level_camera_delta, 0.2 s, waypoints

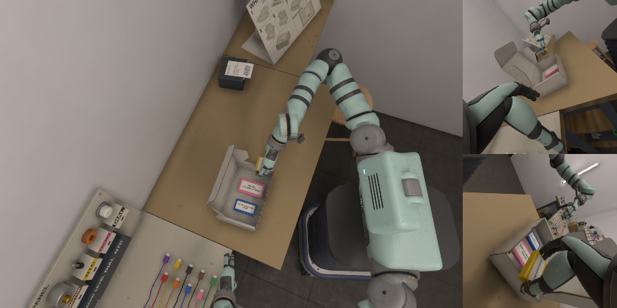R 39 1046 370, -32 94 12, -33 0 -94, 55, tips 13 5 105, 18 72 105, 3 73 105. L -77 1044 2, 5 98 18, 9 17 -98, 81, tips 12 10 103, 17 -89 104, 4 -89 105. Base. Camera 1977, -7 93 37, 100 8 0

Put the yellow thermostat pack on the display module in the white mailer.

R474507453499501500486t500513500i499492499m500496499 L500500500500500500500t500500500i501501500m500500500 B500500500
